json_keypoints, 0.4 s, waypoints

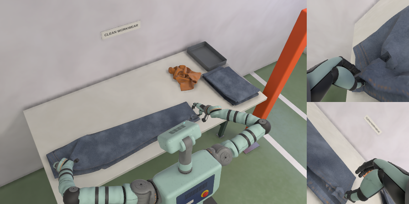R 466 -417 113, 31 2 -95, 95 5 31, 48, tips 13 9 105, 18 70 105, 4 69 105. L 552 521 31, 0 0 -100, -89 -46 0, 3, tips 13 -31 105, 17 -47 106, 3 -47 105. Base. Camera -381 490 1554, 55 -36 -75, -52 -85 3
{"right": {"points": [428.7, -419.4, 226.7, 433.7, -418.9, 102.1, 498.3, -415.5, 123.2], "thumb": [12.9, 8.8, 104.6], "index": [17.8, 69.6, 105.2], "middle": [3.5, 69.5, 105.3]}, "left": {"points": [551.6, 521.0, 150.8, 541.7, 516.3, 30.8, 561.9, 526.6, 30.9], "thumb": [13.0, -31.4, 104.9], "index": [17.3, -46.7, 105.9], "middle": [3.5, -46.6, 105.3]}, "base": [0.0, 0.0, 0.000]}

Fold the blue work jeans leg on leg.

{"right": {"points": [427.7, -419.8, 225.8, 434.0, -419.1, 101.3, 498.3, -415.3, 123.1], "thumb": [13.1, 8.8, 104.6], "index": [17.7, 68.4, 105.2], "middle": [3.5, 69.7, 105.3]}, "left": {"points": [550.6, 524.8, 151.3, 541.7, 520.9, 31.2, 559.8, 529.5, 31.3], "thumb": [13.2, -34.5, 103.8], "index": [17.9, -44.3, 104.4], "middle": [3.5, -46.9, 104.9]}, "base": [-0.8, 0.0, 0.000]}
